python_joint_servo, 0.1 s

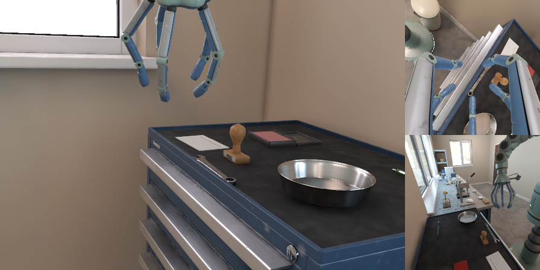R joints -4 9 -30 22 81 25 -32, 346 344 171, -20 35 -91, 88 48 0, 77, tips 0 -45 192, 42 -14 192, 26 36 192, -27 36 191, -43 -14 191. Torso joints 328. Camera 642 -301 250, -34 91 -23, 93 36 4
arm.servo_j([-0.071, 0.156, -0.516, 0.391, 1.421, 0.436, -0.561])
arm.gripper.move(0.077)
arm.move_thumb(0.000, -0.045, 0.192)
arm.move_index(0.042, -0.014, 0.192)
arm.move_middle(0.026, 0.036, 0.192)
arm.move_ring(-0.027, 0.036, 0.191)
arm.move_little(-0.043, -0.014, 0.191)
torso.move(0.328)

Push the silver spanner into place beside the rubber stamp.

finish()
